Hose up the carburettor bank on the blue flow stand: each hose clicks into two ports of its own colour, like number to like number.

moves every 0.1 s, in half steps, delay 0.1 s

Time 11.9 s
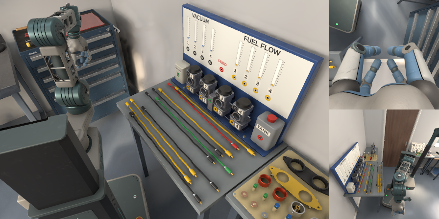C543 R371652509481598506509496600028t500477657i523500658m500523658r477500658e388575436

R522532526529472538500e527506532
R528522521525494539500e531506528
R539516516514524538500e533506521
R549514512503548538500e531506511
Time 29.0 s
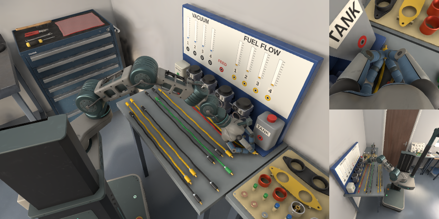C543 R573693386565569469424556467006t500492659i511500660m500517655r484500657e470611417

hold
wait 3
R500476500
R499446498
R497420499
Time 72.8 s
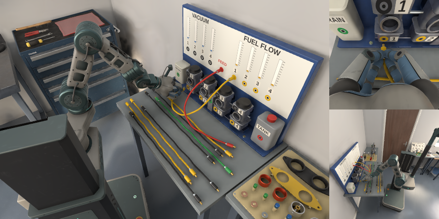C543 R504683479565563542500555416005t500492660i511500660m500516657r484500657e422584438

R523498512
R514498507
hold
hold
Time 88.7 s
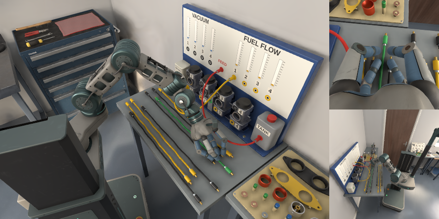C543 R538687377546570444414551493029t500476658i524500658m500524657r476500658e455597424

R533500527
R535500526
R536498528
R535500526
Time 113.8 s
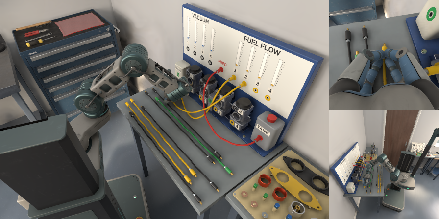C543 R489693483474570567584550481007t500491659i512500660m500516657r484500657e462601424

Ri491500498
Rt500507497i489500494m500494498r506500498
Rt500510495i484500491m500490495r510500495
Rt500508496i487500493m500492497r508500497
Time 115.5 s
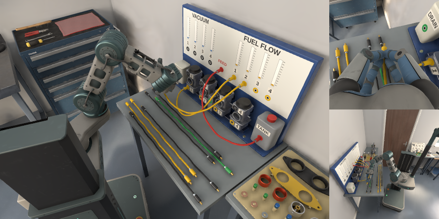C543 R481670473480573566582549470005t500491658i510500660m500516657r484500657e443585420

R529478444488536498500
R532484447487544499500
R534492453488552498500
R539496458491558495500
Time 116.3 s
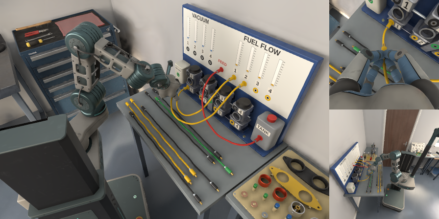C543 R497667454528578556543542420005t500491658i510500660m500516657r484500657e424578420

R540516472512556488500
R543528484514550487500
R541542500515540489500
R538552512513530490500
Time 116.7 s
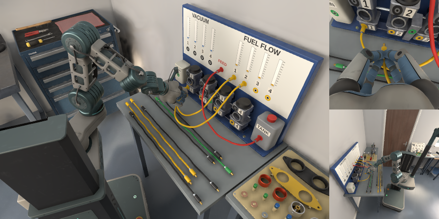C543 R507671449553570547514548413005t500491658i510500660m500516657r484500657e421577422

R536556519509524492500
R537548526508516494500
R538532529505510496500
R529518522
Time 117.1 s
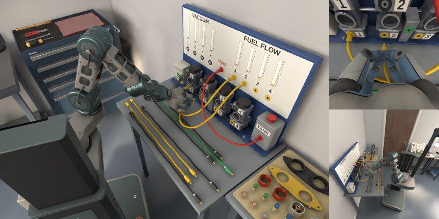C543 R515681453563564543503554416005t500491658i510500660m500516657r484500657e432582422

R514508513
R503502503502500499500
hold
R498500501500500500500
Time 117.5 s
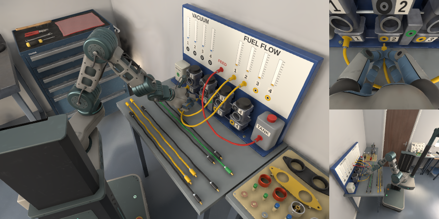C543 R518683455564564543502555416005t500491658i510500660m500516657r484500657e435584423

R507500506498500501500
R519500514496500506500
R525500518
R525500518
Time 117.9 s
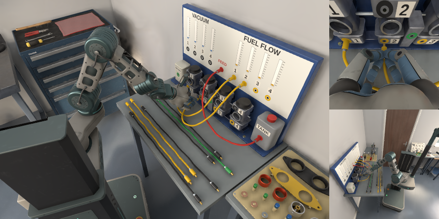C543 R521683458562566542501553415005t500491658i510500660m500516657r484500657e436585425

R518500512
hold
Rm500492496
hold
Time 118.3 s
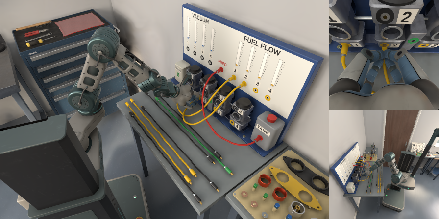C543 R522683459562567541500553415005t500491658i510500660m500516657r484500657e438586426

hold
R515498509
R523498512
R526498515
R527494517
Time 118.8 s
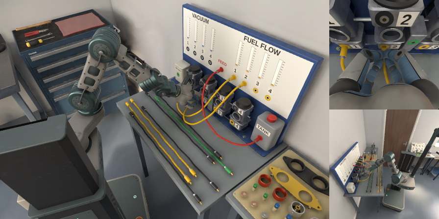C543 R524683459562567541499553415005t500492658i510500660m500516657r484500657e438586426

R525494518
hold
hold
hold
R506498504m500493497
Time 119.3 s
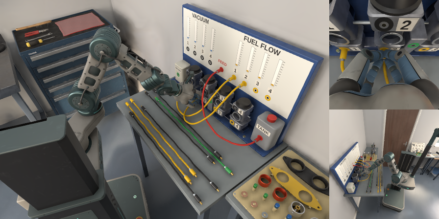C543 R525683460561568541499552415005t500492658i510500660m500516657r484500657e439586427

R497500499t500502498i493500495m500496498r504500498
R497498499t500492499i505500497m500503500r498500499
R497492497t500486499i512500498m500507501r493500500
R489484494500500500500t500487500i512500499m500508501r493500501
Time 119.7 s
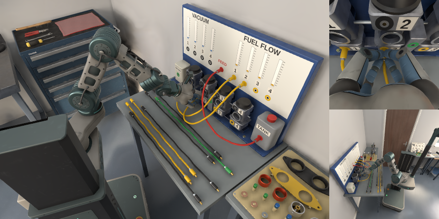C543 R525682460562566542500553415015t500485657i515500658m500518657r481500657e438586426

R480470489
R471446484499504503500i504500500m500502500r498500500
R464424476499510507500
R462406473499520513500
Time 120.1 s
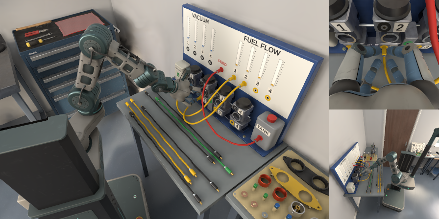C543 R520674457562567540498553415028t500477658i523500658m500524658r477500658e431582426

R466398467500530520500
R483410444500540526500
R502434419502546530500
R522462397502548530500
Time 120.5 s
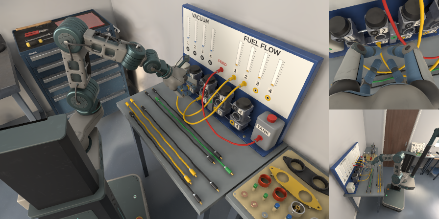C543 R515655447559576526471550419028t500477658i523500658m500524658r477500657e412576428

R531484389502548525500
R537494387501548523500
R537498387500548522500
R537500389497550519500
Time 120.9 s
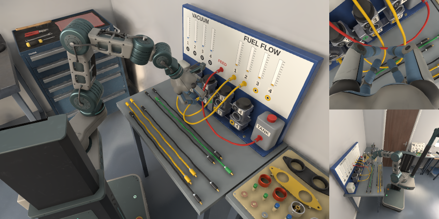C543 R522652423550587507436542436028t500477658i523500658m500524658r477500657e418576425

R537500389495550515500
R536500391495550513500
R536502389494550511500
R536508391490552507500
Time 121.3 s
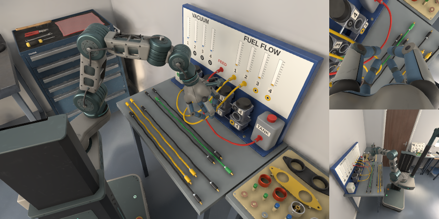C543 R530652399538592489413532463028t500477658i523500658m500524658r477500657e433579420

R533522399485552500500
R526552424476550490500
R518580449471544482500
R507598480466536475500
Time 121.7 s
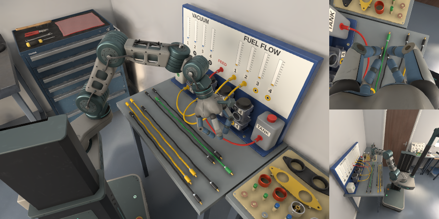C543 R536660379532588465405532494028t500477658i524500658m500524658r477500657e447585417

R499602498467526473500
R494586507472518475500
R497564508479512481500
R498534505
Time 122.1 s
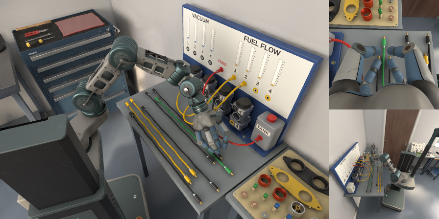C543 R537678377538573442412548504028t500477658i524500658m500524658r477500657e453594425

hold
R498500501
hold
R502502499
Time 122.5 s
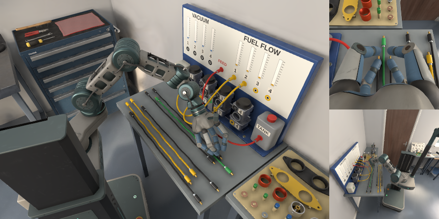C543 R537681378539570440414550503028t500477658i524500658m500524658r477500657e455597428

R512502482
R523506462
R532516447
R533526445
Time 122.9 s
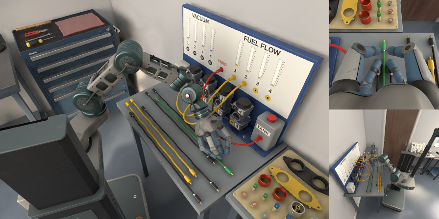C543 R540682373538570440414550503028t500477658i524500658m500524658r477500657e457599425

R524536464
R511544485
R502540499499498498500
R497532499
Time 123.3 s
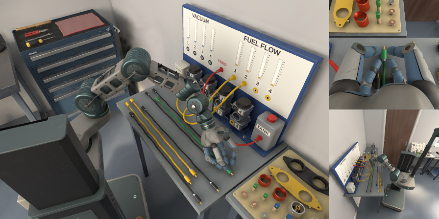C543 R544690366538570440413550503028t500477658i524500658m500524658r477500657e464604420

R498518501
Rm500502501r498500501
Rt500506500i495500500m500498502r502500502
Rm500498502
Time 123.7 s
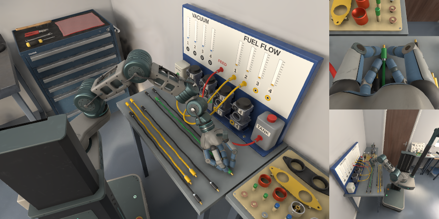C543 R544692366540569440414551502024t500477658i523500658m500520656r480500656e465606420

Rt500506500i495500500m500498502r502500502
Rt500506500i494500500m500497501r503500501
Rt500506500i495500500m500496501r504500501
R499506498t500506500i494500500m500495500r504500500
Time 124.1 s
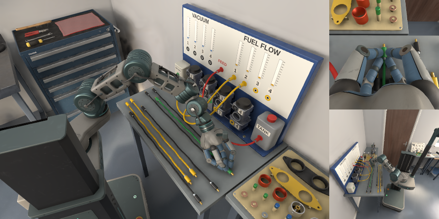C543 R544693367540569440414551502012t500485658i517500658m500516658r484500657e465606420

Rt500506500i494500500m500500499r499500500
Rt500506500i494500500m500500499r499500499
Rt500506499i494500499
Rt500507499i493500499
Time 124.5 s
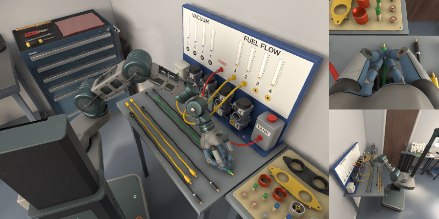C543 R544693367540569440414551502006t500491659i512500659m500516658r484500657e465606420

Rt500502498i492500498
Rt500502498i491500498
Rt500504498
Rt500511496i487500493m500492496r507500497
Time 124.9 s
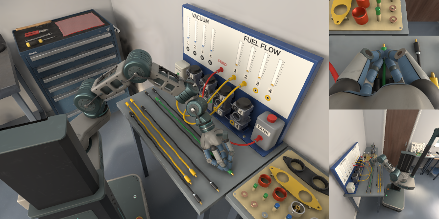C543 R544693366540569440414551502007t500490659i511500660m500516657r484500657e465606420

hold
Rt500510495
Rt500510495r507500497
hold
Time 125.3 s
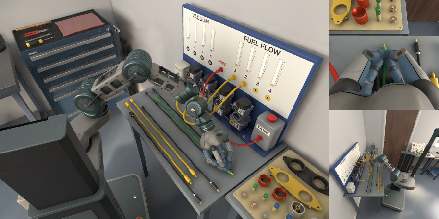C543 R544693366540569440414551502005t500492659i511500660m500516657r484500657e465606420

hold
R500476500
R498446501
R498418501
R493406505501498502500
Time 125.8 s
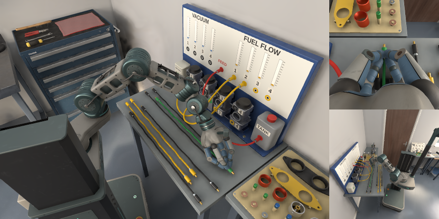C543 R544688366539570440414551502005t500492659i511500660m500516657r484500657e463603420

R487400516504490505500
R478398529506482508500
R466402543507474512500
R460414554510466513500
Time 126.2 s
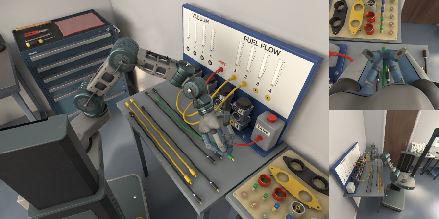C543 R541667370541572444412548497005t500492659i511500660m500516657r484500657e453592421

R454436572512460512500
R451456584512454512500
R449478595511450511500
R450492597511450506500
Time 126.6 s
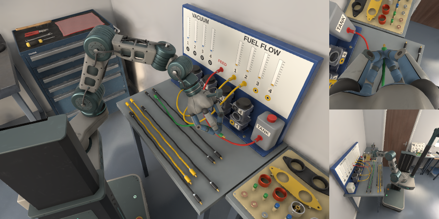C543 R531652387549580465413540471005t500492659i511500660m500516657r484500657e429580424

R449500600510450504500
R449502600510448502500
R449502600508448499500
R451502599507448495500
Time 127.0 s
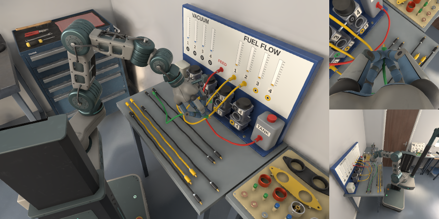C543 R521652406555583487426541447005t500492659i511500660m500516657r484500657e417577425

R450502602507448491500
R453504600505448487500
R464514600506448482500
R481528599505448481500
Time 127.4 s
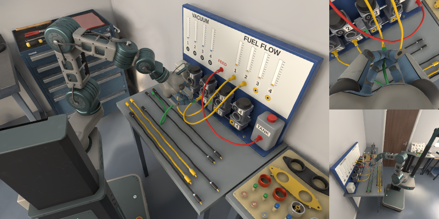C543 R510652427561579511453547425005t500492659i511500660m500516657r484500657e404575428

R517550580504454479500
R547568558502462480500
R562574534503470481500
R562570517502478484500
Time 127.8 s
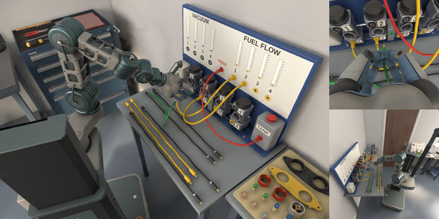C543 R512661445564569534487553416005t500492659i511500660m500516657r484500657e412576426

R551562493502488490500
R543554478
R538536467
R535518464
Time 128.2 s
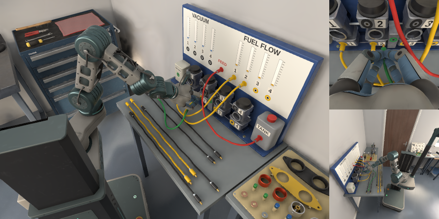C543 R523674446565564542500554416005t500492659i511500660m500516657r484500657e432582420

R520506476
R507502491
hold
hold
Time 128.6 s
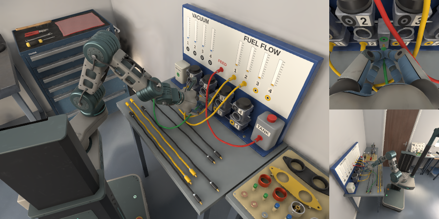C543 R527676441565564542501555416005t500492659i511500660m500516657r484500657e438584416

hold
hold
hold
R509500507497500503500
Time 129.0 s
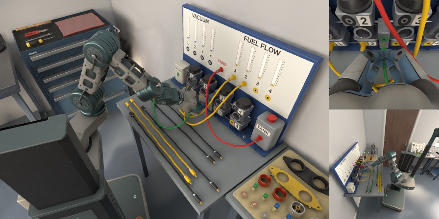C543 R527676441565564542500555416005t500492659i511500660m500516657r484500657e438584416

R518500512495502504500
R521500515497502503500
R518500512
R515500511
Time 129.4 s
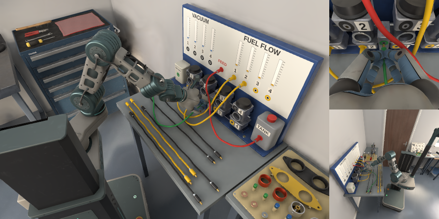C543 R531676443564566540498553415005t500492659i511500660m500516657r484500657e439585418

R514500512
R508498509
R507498506
hold
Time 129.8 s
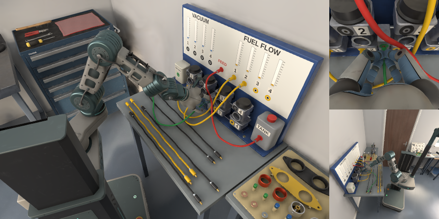C543 R532677445563566540498553415004t500492659i511500660m500516657r484500657e440585419

hold
hold
R513498510
R520498516
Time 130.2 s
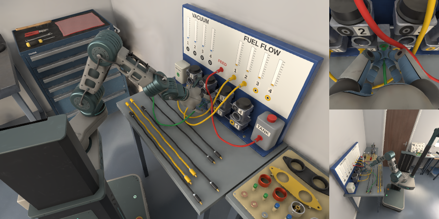C543 R533676445563566540498553415004t500492659i511500660m500516657r484500657e440585419

R525498518
R526498521
R520498517
R520498516
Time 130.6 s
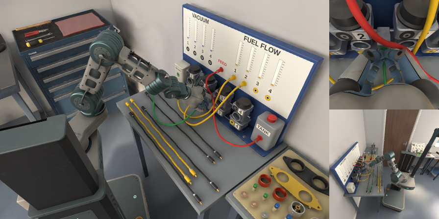C543 R535676446563567539497552415005t500492659i511500660m500516657r484500657e442586420

hold
hold
hold
hold
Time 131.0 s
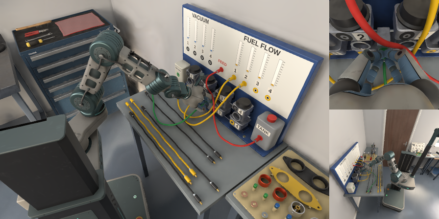C543 R535676446563567539497552415005t500492659i511500660m500516657r483500657e442586420

hold
hold
R507500506t500507496i489500494m500493497r506500497
R497500499t500498498i498500496m500498499r501500499
R497498497t500488498i509500497m500505500r495500500
